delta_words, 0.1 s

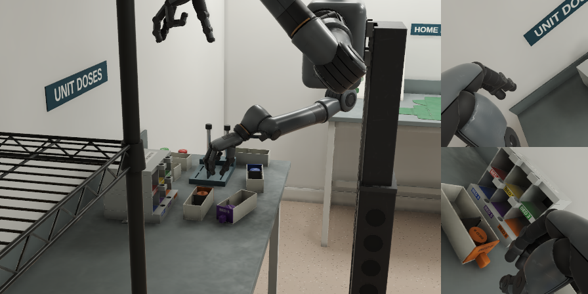R -9 683 1815, -22 97 -6, -93 -23 -30, 17, tips 17 30 124, 25 63 124, 6 64 125, -13 40 66. L -81 183 1368, 0 100 0, 98 0 -21, 96, tips 17 13 122, 29 -106 123, 6 -107 125, -13 -40 67. Base. Camera 771, 0 31 95, 100 0 0

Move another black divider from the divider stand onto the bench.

R left 10 away 38 tipaway 1 cw 9 tipright 4 close 1t500500500i500499500m500500500r500500499 L right 0t500500500r500500500
